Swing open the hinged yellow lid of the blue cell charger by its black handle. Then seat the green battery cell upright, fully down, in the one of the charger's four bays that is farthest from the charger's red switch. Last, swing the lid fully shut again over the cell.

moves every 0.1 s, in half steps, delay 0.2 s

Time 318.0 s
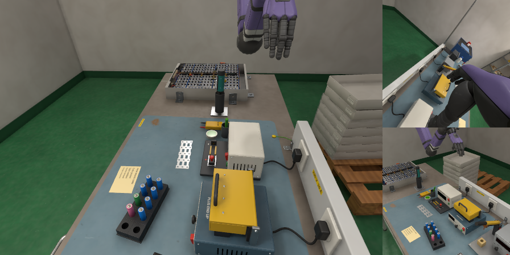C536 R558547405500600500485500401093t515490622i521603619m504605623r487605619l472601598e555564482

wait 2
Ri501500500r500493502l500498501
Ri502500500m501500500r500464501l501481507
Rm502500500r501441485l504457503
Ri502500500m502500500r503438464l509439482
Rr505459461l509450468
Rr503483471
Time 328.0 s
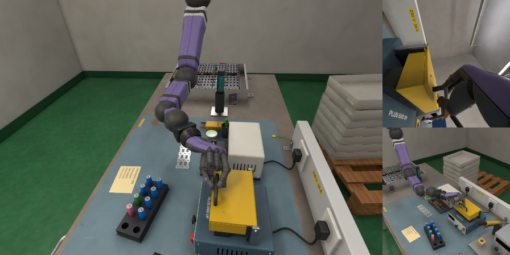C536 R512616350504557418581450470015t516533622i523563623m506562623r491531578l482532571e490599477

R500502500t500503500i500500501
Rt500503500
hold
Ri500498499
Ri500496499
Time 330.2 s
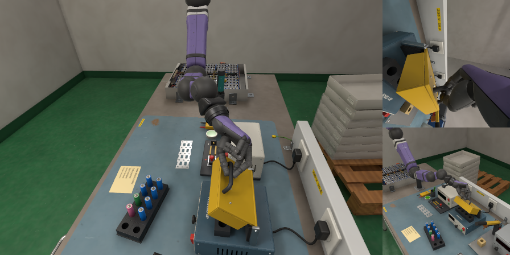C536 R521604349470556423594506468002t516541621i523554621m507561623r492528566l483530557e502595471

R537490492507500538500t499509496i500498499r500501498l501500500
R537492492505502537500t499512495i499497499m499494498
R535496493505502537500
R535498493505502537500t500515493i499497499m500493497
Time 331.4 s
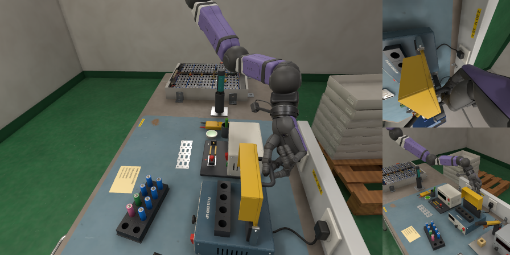C536 R542601345435526428559576474000t515544620i522552620m506560622r492529564l483531557e541573462

Rt500506498i500501500m499495498
Rt500504499i500502501m499496499l501500501
Rt500502499m499498499r499501500l501500502
Rt500501499m500499499l500500501
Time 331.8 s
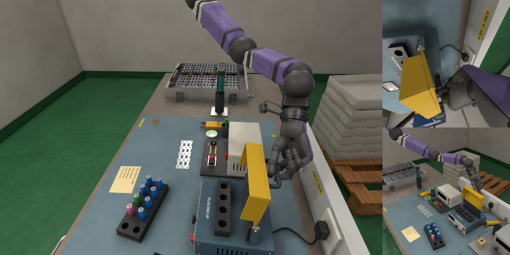C536 R545602345433519429550583475000t514543621i523553621m507560623r492529564l483531557e546567461

Rt500500499i500499500m501500500r500500499l499500500
Rt500499500i500501500m501501500r500500499l500500499
R501500499t500497500i500502500m500503500
Rt500496500i500504501m500504500
Rt500488501i500510502m500508500r500500503l500500502
Rt500487501i501512502m500508500l500500508
Rt501489501i501510501m500504500r499501510l500501510
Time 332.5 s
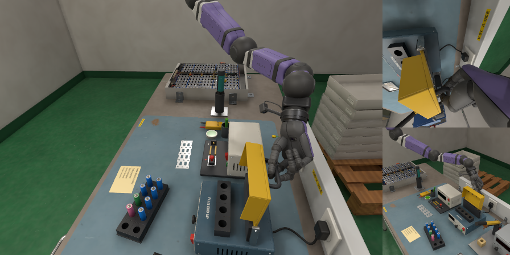C536 R545602345433519429550583475004t514540621i523556621m507563623r492529564l482531556e546567461

Ri501506500l500500506
Rt501496500l501500505
Rt501496500r500501503l501500504
Rt501496500r500501503
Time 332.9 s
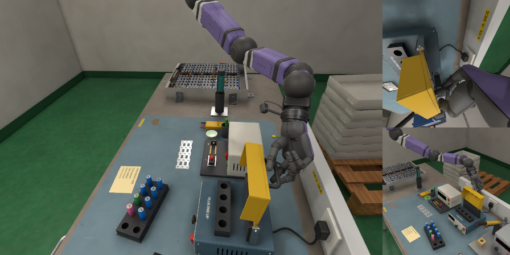C536 R545602345433519429550583475025t514529622i524568623m507570623r492530573l482531565e546567461

R510494507t501496501r500501503
R527484519l500501502
R529466530496506496500t500499501l500501502
R514446534490516487500t500501500
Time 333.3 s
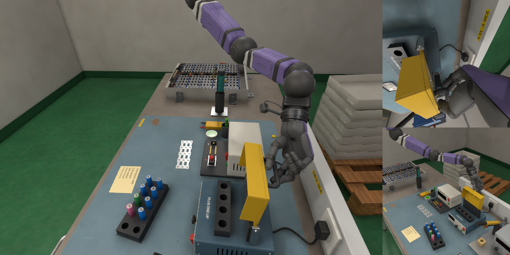C536 R546601346433519429550583475028t515526622i524569623m507570623r491531577l482531568e546567461

R480436525485528479500t500502500l500501502
R445438509480536472500
R424448499478540469500
R419458498475540469500
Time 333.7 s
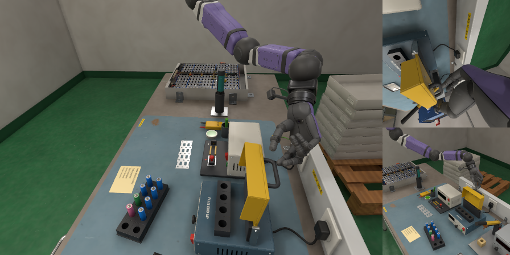C536 R548591352427521435554576464029t515525622i524569623m507570623r491531578l482532570e550568463

R425472501475540469500
R424484502478542469500
R425498503478540469500
R428508506475540469500
